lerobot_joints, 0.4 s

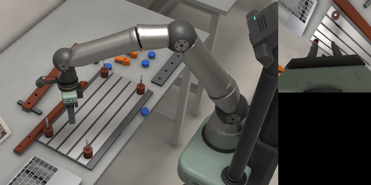R joints -29 30 7 81 7 72 -11, 486 342 137, -13 13 -98, 68 -71 -18, 46. Torso joints 447. Base. Camera -190 1128 1349, 32 -60 -73, -85 -52 5
{"j1.pos": -28.6, "j2.pos": 29.6, "j3.pos": 7.1, "j4.pos": 81.3, "j5.pos": 7.3, "j6.pos": 71.7, "j7.pos": -11.1, "grip.pos": 42, "t1.pos": 447.4, "forward.pos": 0.0, "left.pos": 0.0, "turn_left.pos": 0.0}

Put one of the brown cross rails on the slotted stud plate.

{"j1.pos": -14.4, "j2.pos": 47.4, "j3.pos": 15.2, "j4.pos": 57.5, "j5.pos": 10.5, "j6.pos": 84.4, "j7.pos": -49.3, "grip.pos": 42, "t1.pos": 447.4, "forward.pos": 0.0, "left.pos": -0.1, "turn_left.pos": 0.0}
